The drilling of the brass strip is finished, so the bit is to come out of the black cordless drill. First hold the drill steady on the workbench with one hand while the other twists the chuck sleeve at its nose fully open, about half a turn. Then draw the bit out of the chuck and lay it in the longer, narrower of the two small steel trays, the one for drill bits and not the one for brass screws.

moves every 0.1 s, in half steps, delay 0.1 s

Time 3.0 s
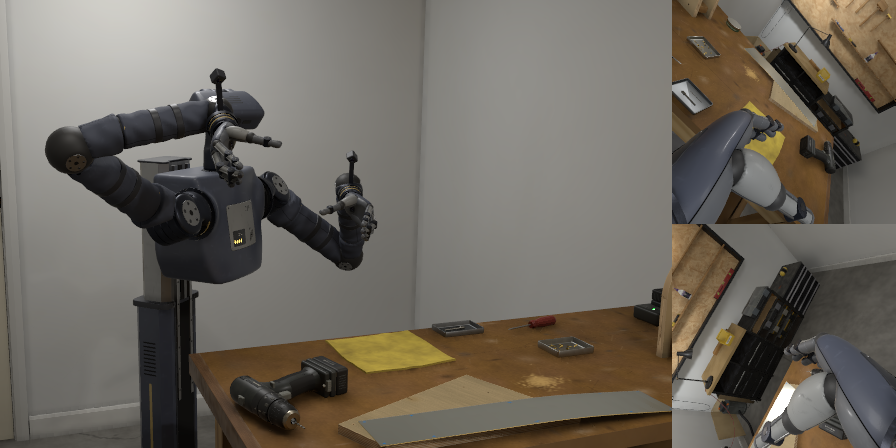C510 R462539644583525450444534424096t515488623i521606624m504606625r487607622l472604602e368539657 L507588745448523418415479548096t515512623i521394624m504394625r487393622l472396602e511633849

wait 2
Li501500500r500511501l500502501
Li502500500m501500500r500542494l502524507
Li502500500m502500500r502563467l506554496
Lr503551448l507561468
Ll505539455
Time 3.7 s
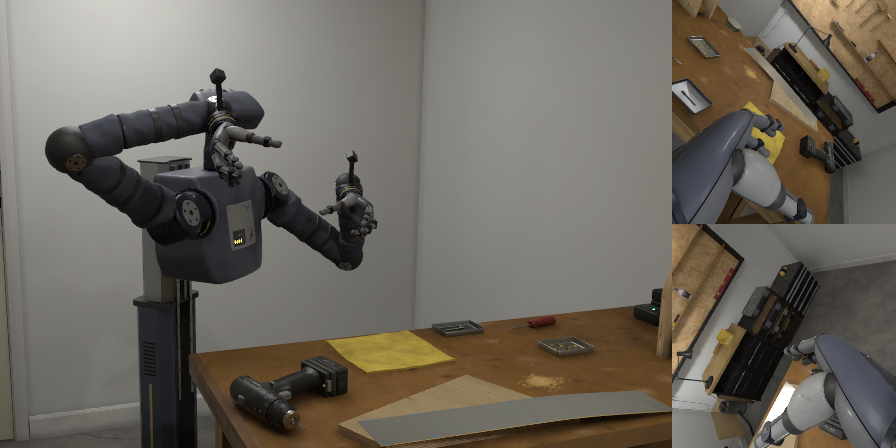C510 R462539644583525450444534424096t515488623i521606624m504606625r487607622l472604602e368539657 L507588745448523418415479548096t515512623i523395624m505394625r488437613l474423609e511633849

Ll501511465
Ll500500486
Lr500499495l501500495
Ll501499496
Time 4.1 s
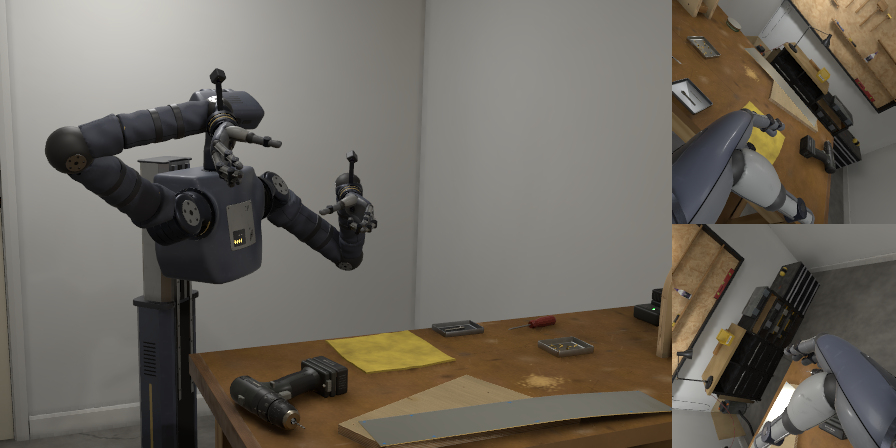C510 R462539644583525450444534424096t515488623i521606624m504606625r487607622l472604602e368539657 L507588745448523418415479548096t515512623i523394624m506394625r490461571l478462563e511633849

Ri501500500r500489501l500498501 Lr500500498l501500498
Ri502500500m501500500r500458494l502476507 Lr500500499l500499499
Ri502500500m502500500r502437467l506446496
Rm502500500r503449447l507439468
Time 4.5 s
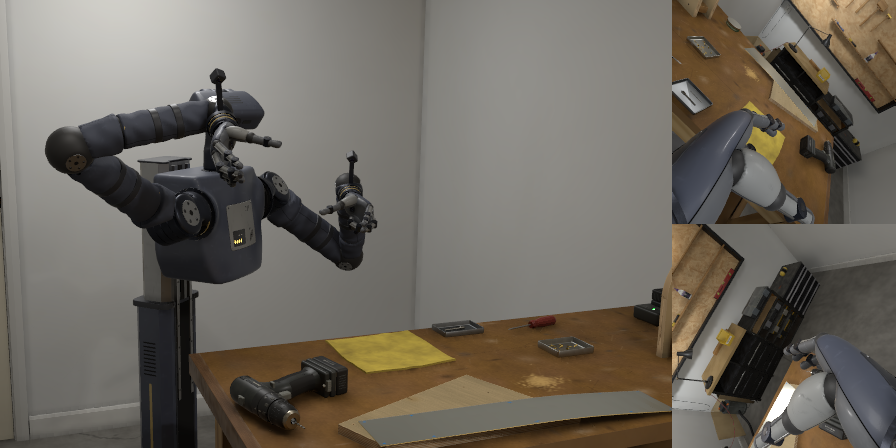C510 R462539644583525450444534424096t515488623i522605624m504606625r487599622l472602603e368539657 L507588745448523418415479548096t515512623i523394624m506394625r490460567l479462560e511633849

Rr502477457l505461455
Rl501489465
Rr500500496l500501484
Rt500501500i501498501m500499500r500501495
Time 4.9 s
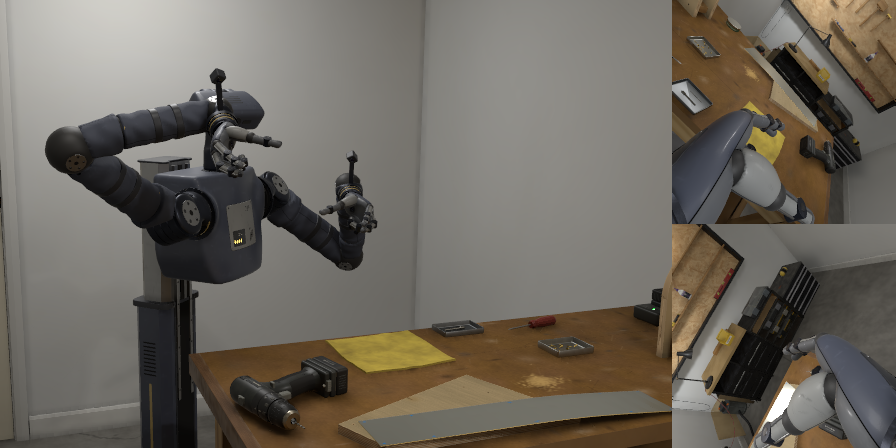C510 R462539644583525450444534424096t515488623i523606624m506606625r490540572l479537570e368539657 L507588745448523418415479548096t515512623i523394624m506394625r490460566l479461560e511633849

R503506496499498503500t500509501i500488501m500491500l501500497
R508514489497496504500t500511501i500486501m500488500
R515534480494488512500t500514501i500488500m500488500
R520556468491478519500t500503501i500502500m500499500
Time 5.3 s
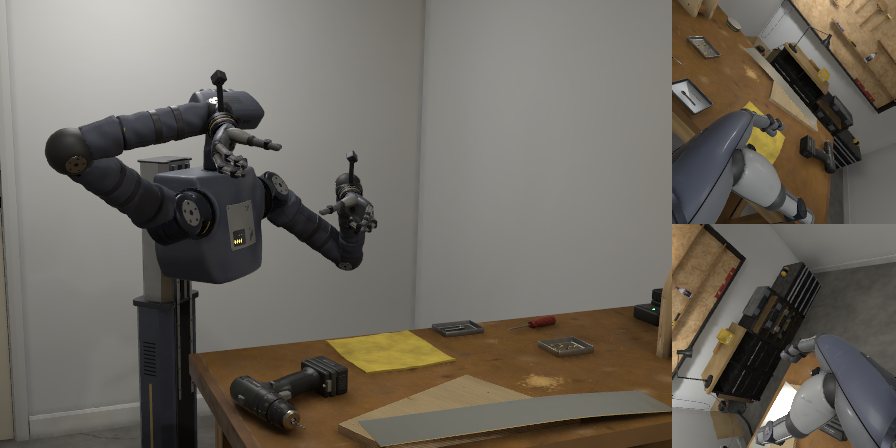C510 R463541643583526451445532423086t515495624i523594626m506598625r490540566l479539560e369541656 L507588745448523418415479548096t515512623i523394624m506394625r490460566l479461560e511633849

R521572464488470526500t500516501i500495501m500493500r500500498l500501498
R519582465484464532500t500503500i500498500m500496500r500500499l500501500
R516570473485468529500t500513500i500493500m500493500r500500499l500500499
R513546485488476521500t502528495i499485499m500485498r500500497l500500498e554638446
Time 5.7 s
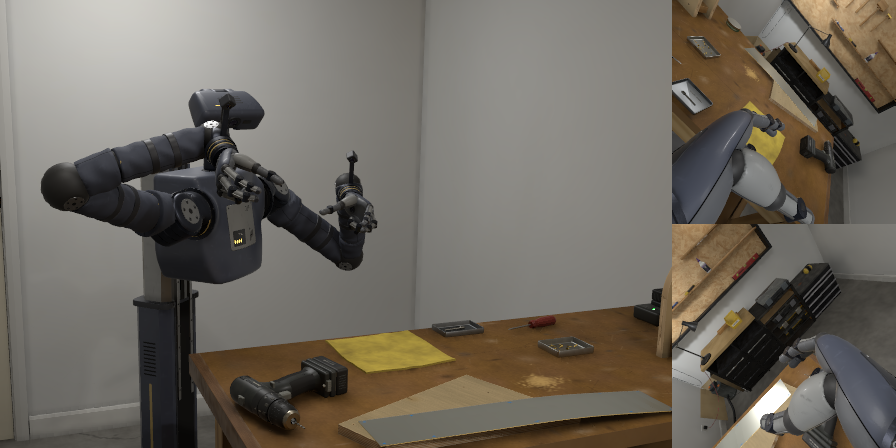C510 R468556637586538467458516410066t515509625i523589626m506590625r490540565l479539559e369561645 L507588745448523418415479548096t515512623i523394624m506394625r490460566l479461560e511633849

R510530493490482516500t500502500i500499500m500496500r500500501l500499500e586644453
R508528494493486514500t500487499i501505499m500504500l500500501
R506530490493486514500t499479501
R507538486491482518500e526582503
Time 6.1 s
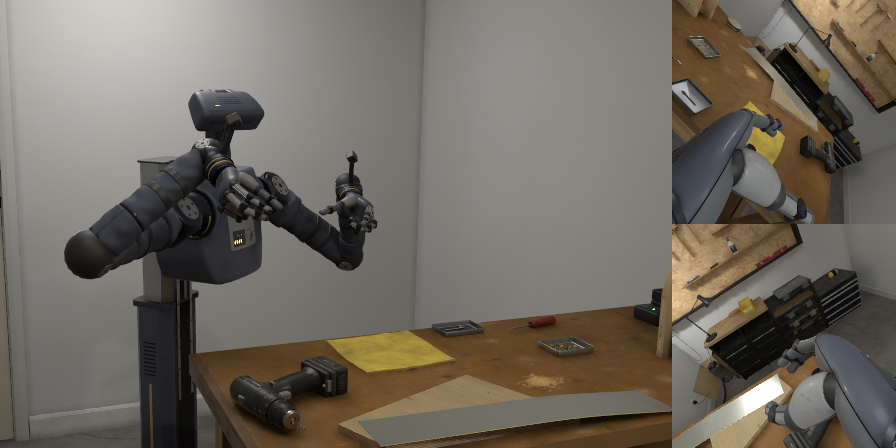C510 R470564635585548477472504404054t515515625i523585626m506584625r490540565l478539559e384590636 L507588745448523418415479548096t515512623i523394624m506394625r490460566l479461560e511633849

R509554482486472527500e505578515
R512564479483464535500e492578521
R513566481481460535500e491570524
R514566482481460535500e491558524
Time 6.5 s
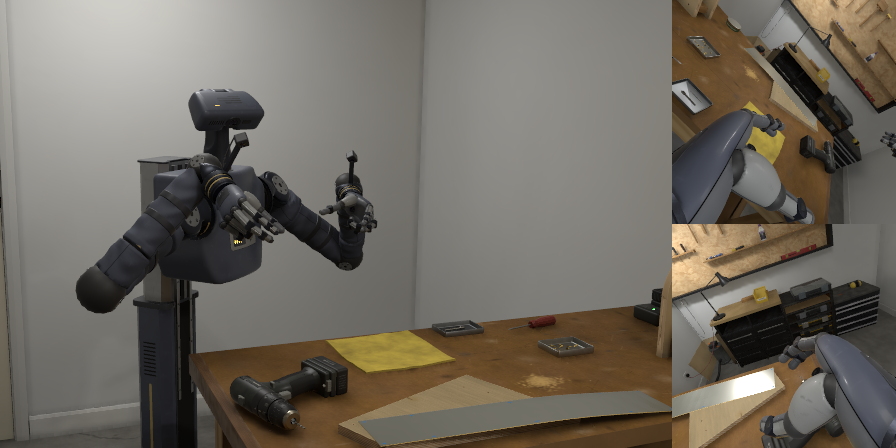C510 R472576632578562489492491401070t515504625i524589625m506589625r490540566l478539559e387607638 L507587745448523418415479548096t515512623i523394624m506394625r490460566l479461560e511633849

R514568482481462535500
R515568484481462535500
R516572486481460535500
R517574485481460535500
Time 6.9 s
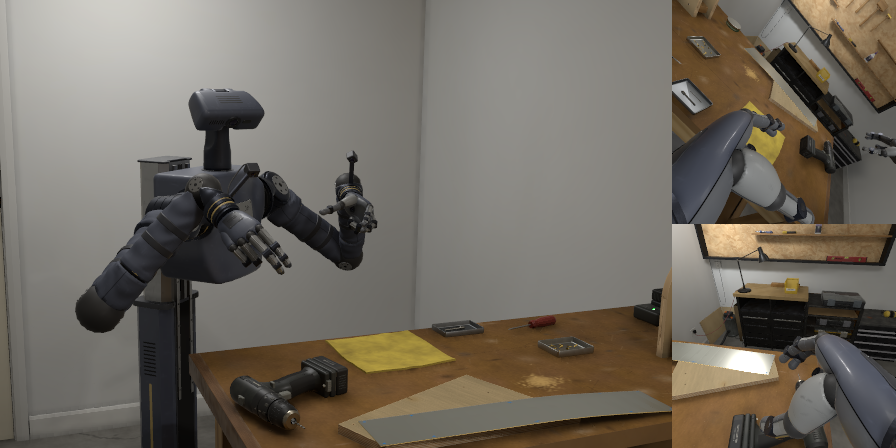C510 R474591628561579500525480405070t515504625i524589625m506589625r490540566l478539559e384617643 L507588745448523418415479548096t515512623i523394624m506394625r490460566l479461560e511633849

R516580483483460535500
R517588485483462535500
R518598487482464533500e489502505
R516594488486470527500e492508506
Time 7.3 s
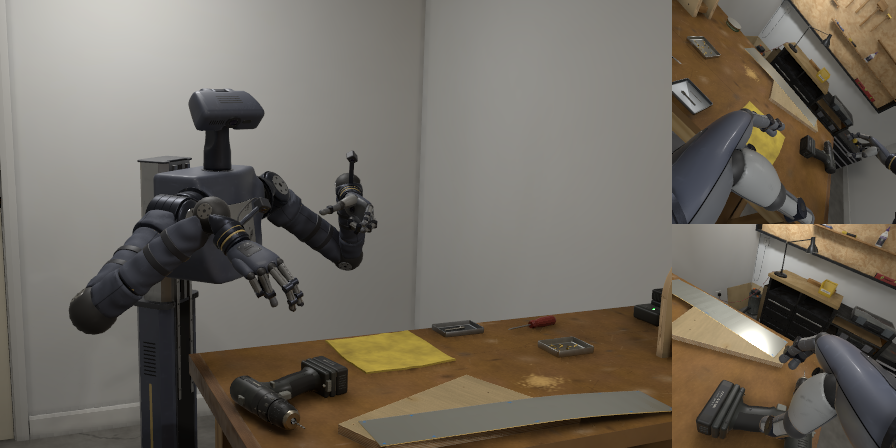C510 R477609625537593503557480420070t515504625i524589625m506589625r490540566l478539559e380618644 L507588745448523418415479548096t515512623i523394624m506394625r490460566l479461560e511633849

R513582490492482515500
R510562493
R505540497
R503522501500500500500
